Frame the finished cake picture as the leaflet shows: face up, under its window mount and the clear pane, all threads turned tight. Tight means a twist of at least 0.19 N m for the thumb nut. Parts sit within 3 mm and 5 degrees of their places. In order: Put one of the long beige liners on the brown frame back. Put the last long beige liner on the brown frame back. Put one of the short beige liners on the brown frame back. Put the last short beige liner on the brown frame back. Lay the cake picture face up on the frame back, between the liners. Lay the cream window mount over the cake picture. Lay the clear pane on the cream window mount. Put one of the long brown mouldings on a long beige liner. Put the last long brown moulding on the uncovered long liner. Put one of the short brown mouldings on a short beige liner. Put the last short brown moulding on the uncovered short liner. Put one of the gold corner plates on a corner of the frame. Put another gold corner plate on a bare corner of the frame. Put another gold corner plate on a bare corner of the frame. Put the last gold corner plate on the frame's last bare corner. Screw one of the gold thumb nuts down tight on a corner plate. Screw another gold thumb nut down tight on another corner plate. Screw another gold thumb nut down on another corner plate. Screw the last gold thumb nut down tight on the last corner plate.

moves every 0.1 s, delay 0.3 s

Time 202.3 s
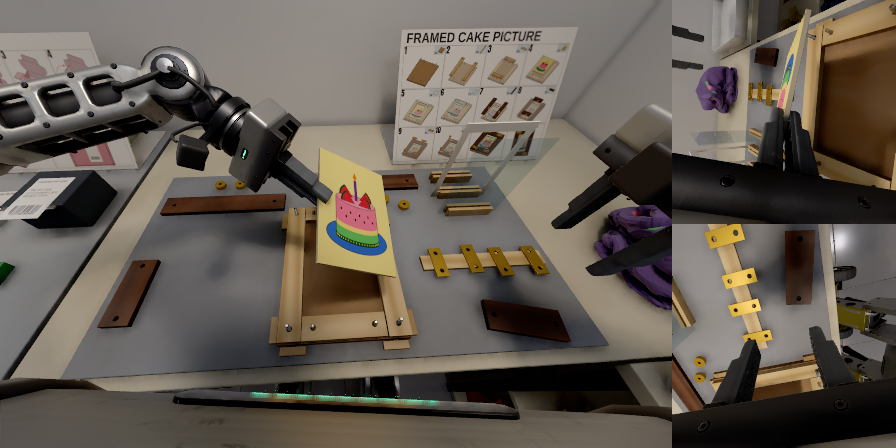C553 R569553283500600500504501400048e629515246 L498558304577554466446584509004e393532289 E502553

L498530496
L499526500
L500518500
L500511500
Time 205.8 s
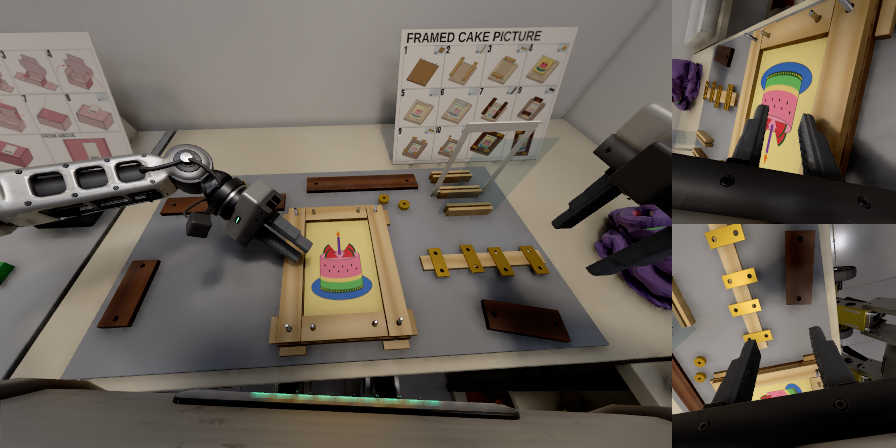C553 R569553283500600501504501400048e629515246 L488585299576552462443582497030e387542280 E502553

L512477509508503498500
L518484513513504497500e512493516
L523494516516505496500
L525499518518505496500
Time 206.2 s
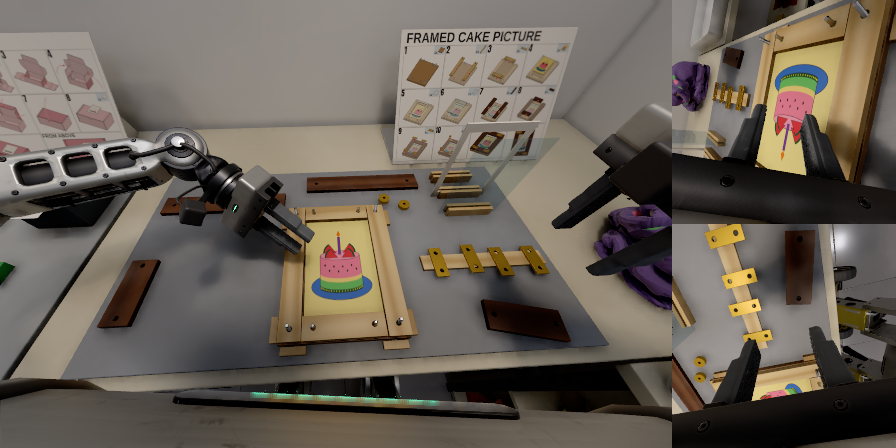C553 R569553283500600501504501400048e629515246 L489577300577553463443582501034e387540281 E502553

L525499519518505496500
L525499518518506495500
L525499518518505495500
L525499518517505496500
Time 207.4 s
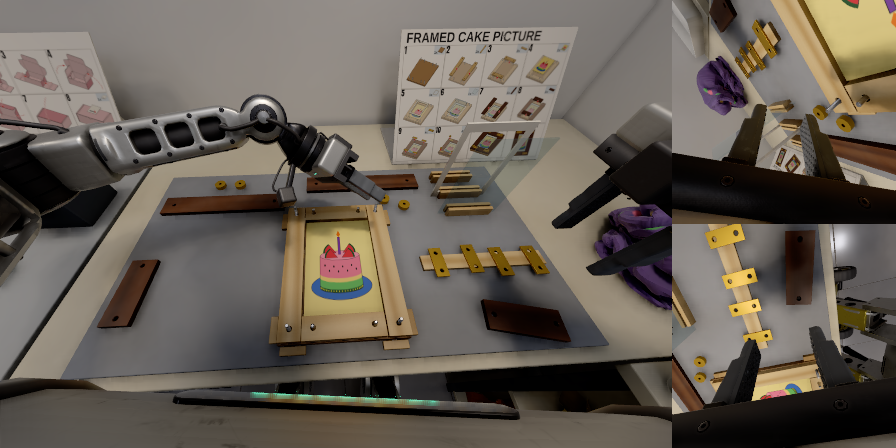C553 R569553283500600501504501400048e629515246 L520573322581557487466564569034e410542300 E502553

L525498518518505496500
L525498518518505495500
L525498518518505495500
L525498518518505496500
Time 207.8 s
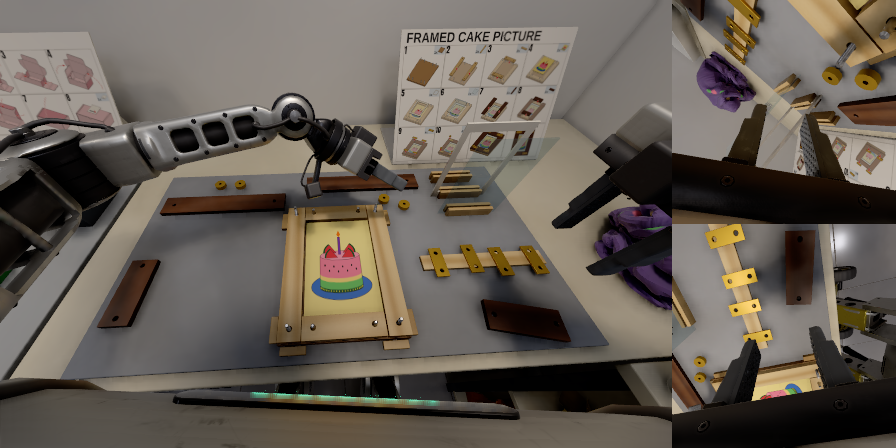C553 R569553283500600501504501400048e629515246 L533572331584554496478542588034e419544304 E502553

L525497517517505496500
L523497516516505496500
L521498515515504496500
L516499511512503497500
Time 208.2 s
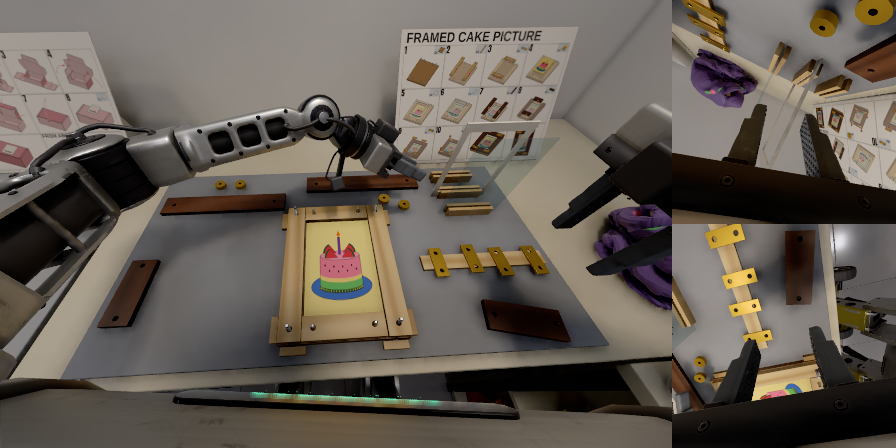C553 R569553283500600501504501400048e629515246 L544571338587549503487518598034e429547306 E502553

L511499507508502498500
L506499504504501499500
L503500502502501499500
L501500501
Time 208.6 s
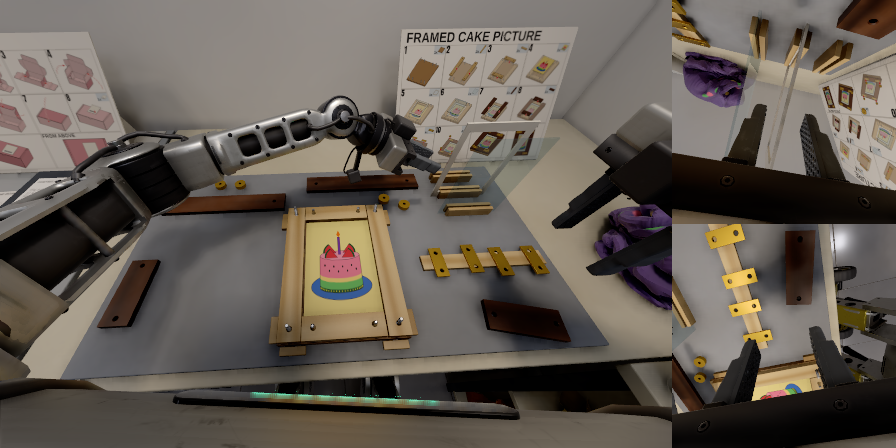C553 R569553283500600501504501400048e629515246 L552571344590543506494499600034e438550307 E502553

hold
hold
L505502500
L511504501
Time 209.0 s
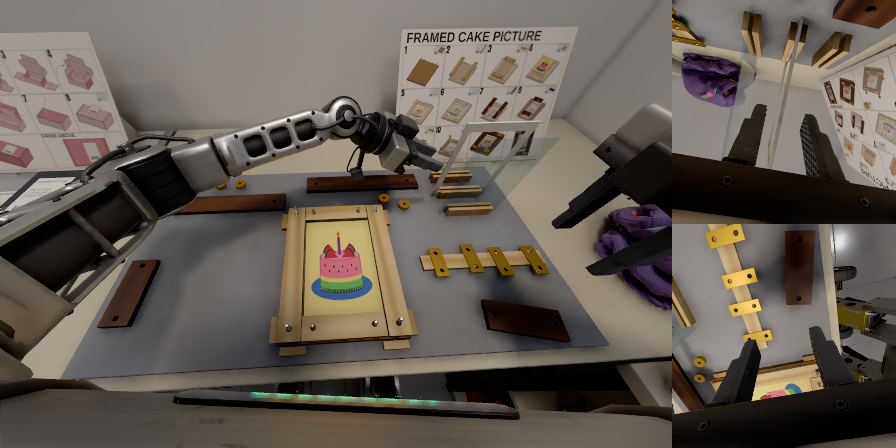C553 R569553283500600501504501400048e629515246 L553570345591542506495496600034e440551307 E502553

L517507501
L519509501
L517508501
L513506501
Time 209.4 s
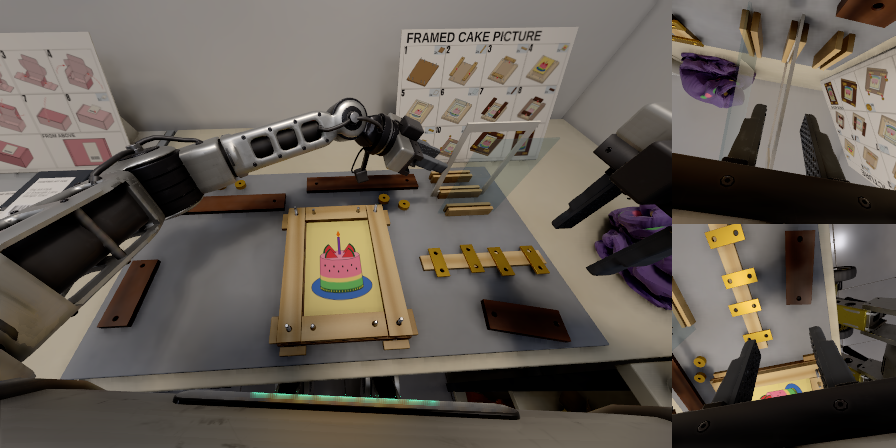C553 R569553283500600501504501400048e629515246 L556572345591542506495496600034e442551307 E502553

L507503501
hold
hold
L499500500500500501466
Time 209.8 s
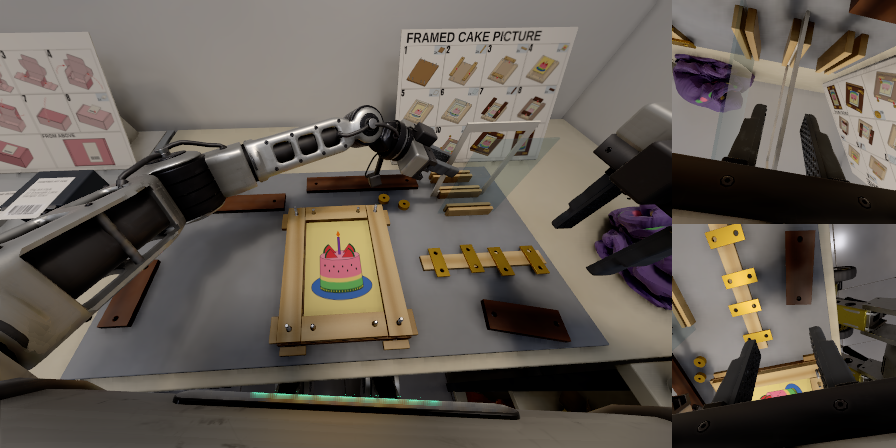C553 R569553283500600501504501400048e629515246 L563575345591542506495496600034e450552306 E502553

hold
L500500500
hold
L500499500
L500492500
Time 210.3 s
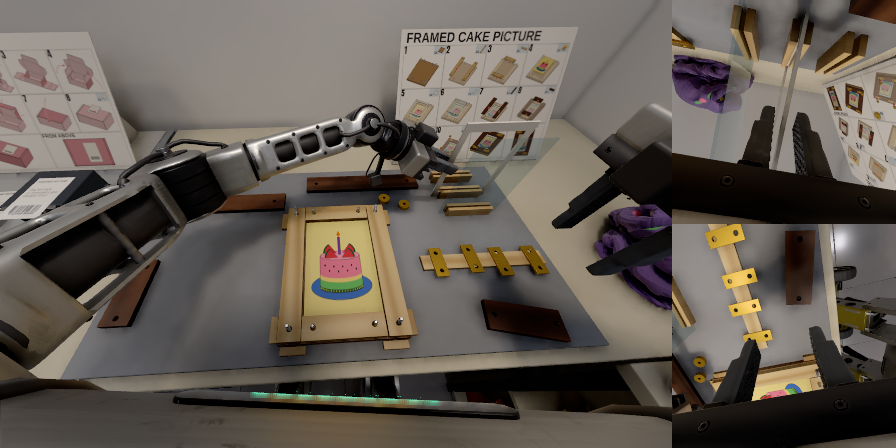C553 R569553283500600501504501400048e629515246 L563575345590543506495496600004e450552307 E502553

L500483499
L500471499
L497464498
L483465498
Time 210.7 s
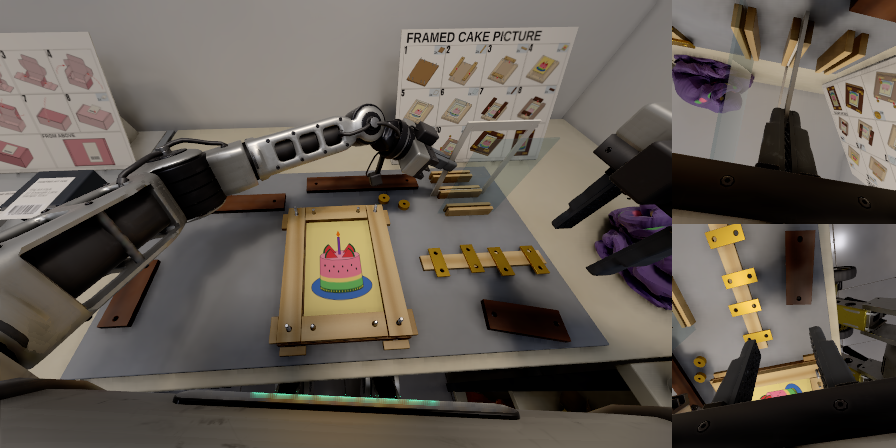C553 R569553283500600501504501400048e629515246 L563574345590543506495496600002e450551307 E502553

L467473497
L455485495500500499500e454493498
L451495493499500499500
L457500490495499501500
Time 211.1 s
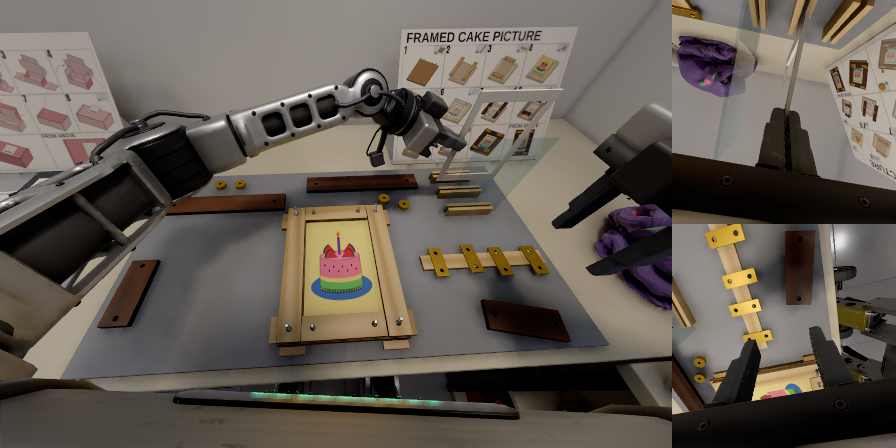C553 R569553283500600501504501400048e629515246 L562562345590543506495496600002e446544309 E502553

L466501487490498502500
L475502487486496503500
L480502487483495504500
L483502486482495505500
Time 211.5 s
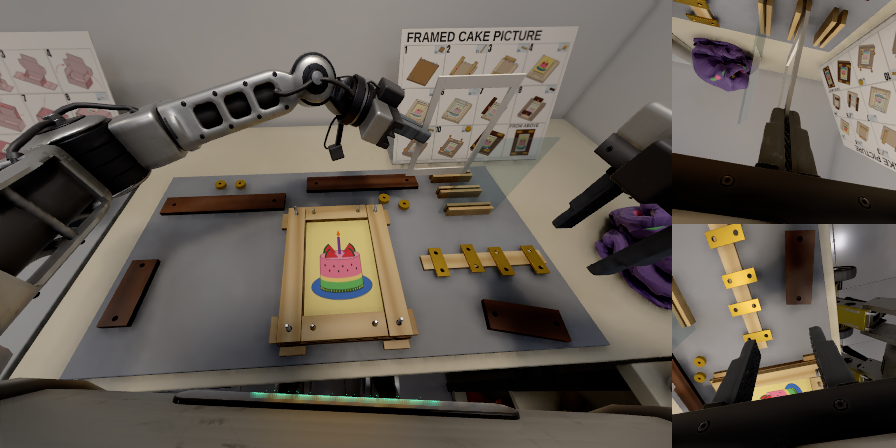C553 R569553283500600501504501400048e629515246 L541556342590543507493499600002e427541307 E502553

L484501485482495504500
L484501483483495504500
L483501483483495504500
L483501483483495504500
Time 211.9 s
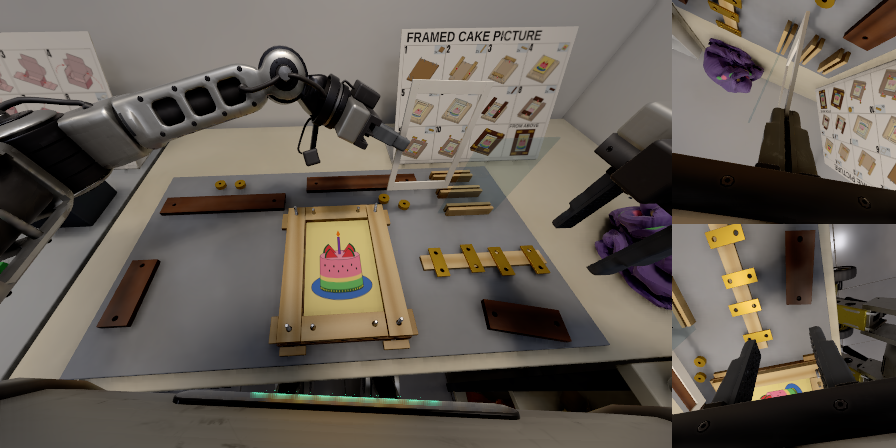C553 R569553283500600501504501400048e629515246 L531556336587549502486521597002e418538305 E502553

L484501483482495504500
L484500483482495505500
L484500483483495505500
L484500483483495504500
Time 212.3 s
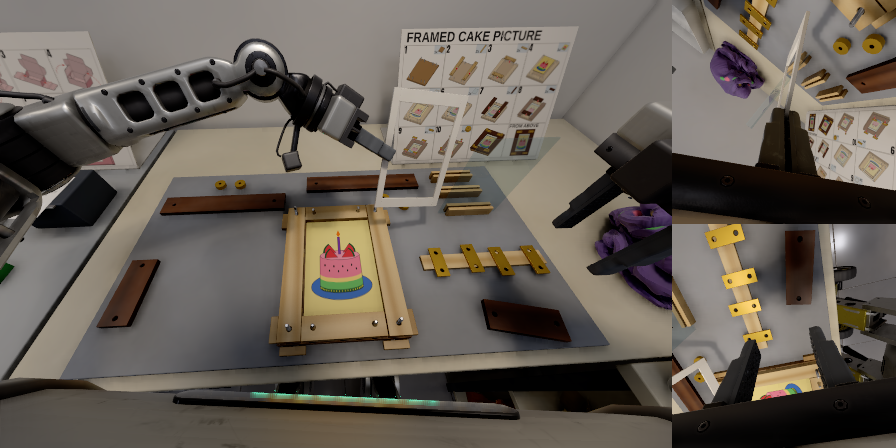C553 R569553283500600501504501400048e629515246 L524557329584554495476544587002e412536302 E502553

L484501482482495504500
L484500483483495504500
L484500483483495504500
L484500483483495504500
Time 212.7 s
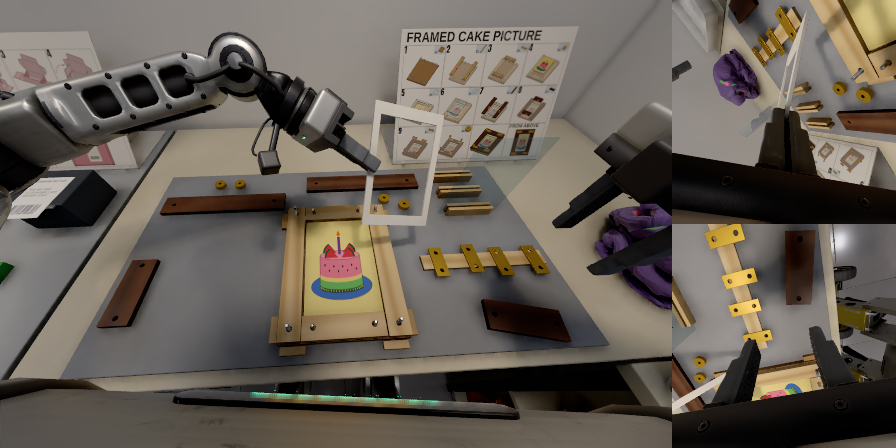C553 R569553283500600501504501400048e629515246 L517557321581557487466563570002e406534300 E502553

L484500483482495504500
L484500482482495504500
L484500482483495504500
L485500483483495504500e487495489
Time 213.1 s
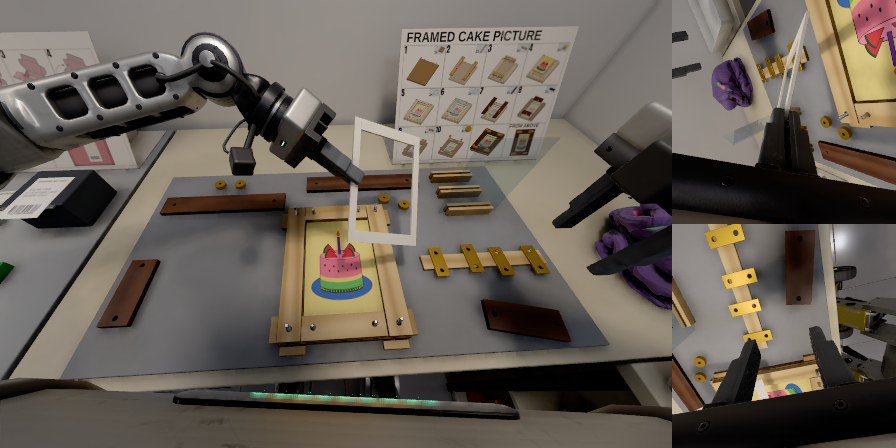C553 R569553283500600501504501400048e629515246 L509557314579558479457576548002e401533296 E502553

L485500483483495505500
L486502485483495505500
L488505487484495504500
L490510488487496503500
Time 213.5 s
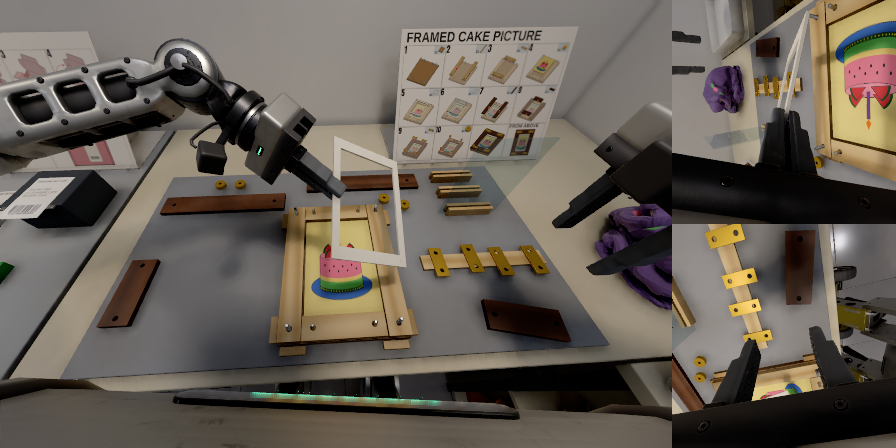C553 R569553283500600501504501400048e629515246 L503557306577556470449583523002e395532291 E502553

L491517490491498502500
L494524494
L497529498499500500500
L499525500
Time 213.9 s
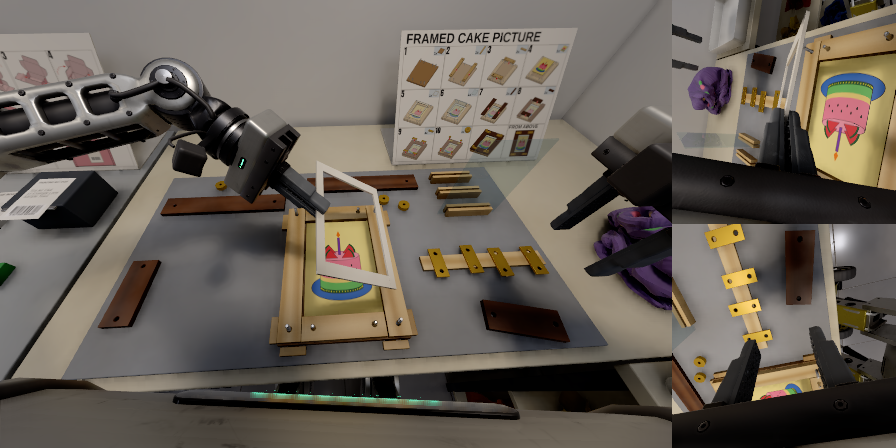C553 R569553283500600500504500400048e629515246 L497560300576553463443582500002e391533287 E502553

L500518500
L500511500
L500506500
hold
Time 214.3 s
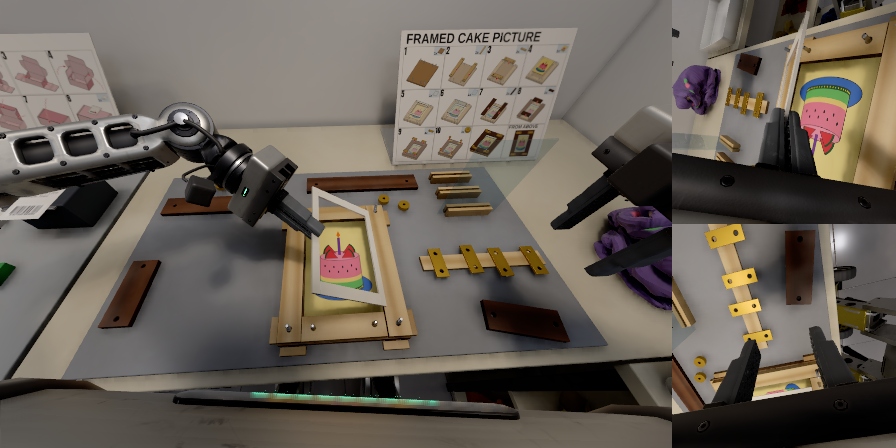C553 R569553283500600501504501400048e629515246 L495571299576552461443582496002e390538285 E502553

hold
hold
L500502501
L500505501
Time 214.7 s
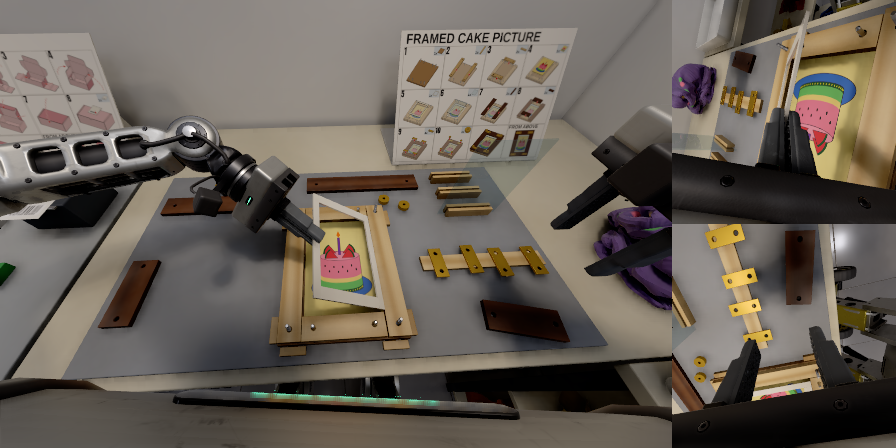C553 R569553283500600501504501400048e629515246 L495574299576552461443582497002e390539285 E502553

L500508501
L500509500500500500528
hold
hold
hold
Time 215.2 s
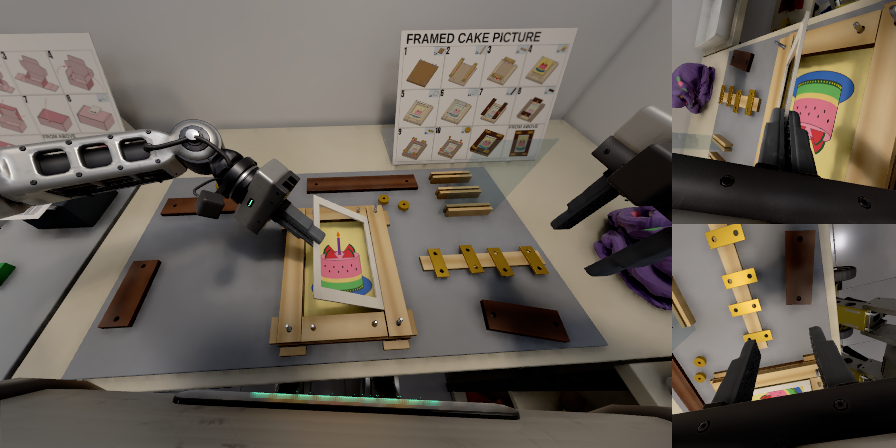C553 R569553283500600501504501400048e629515246 L495576299576552461443582497002e391540285 E502553

hold
hold
L500501500
L498507500
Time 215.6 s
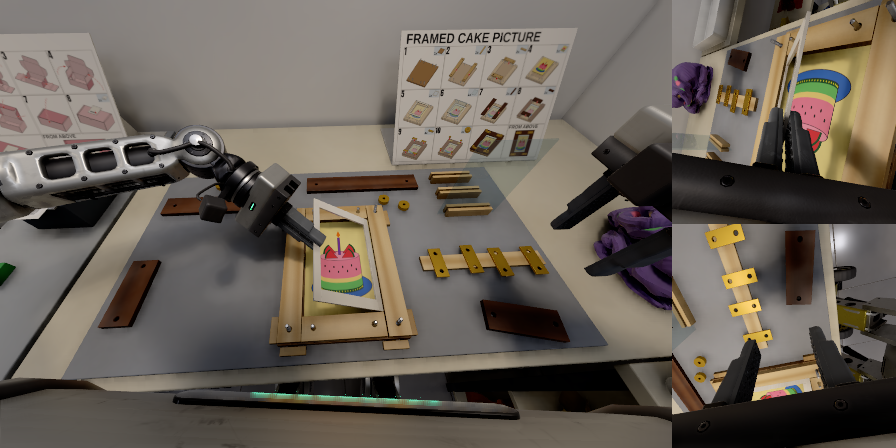C553 R569553283500600501504501400048e629515246 L495577299576552461443582497005e391540285 E502553

L496513500
L495518500
L495520500
L495517500
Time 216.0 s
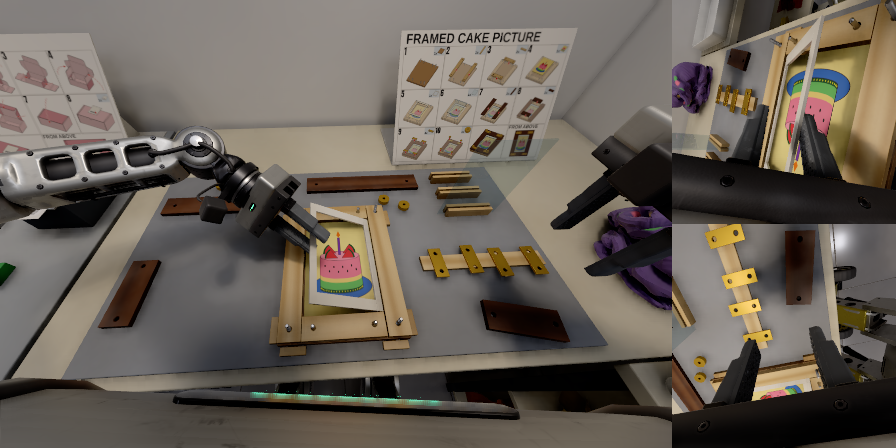C553 R569553283500600501504501400048e629515246 L495578299576552461443582497030e391541285 E502553

L494512500
L492504500
L490496499
L490493499
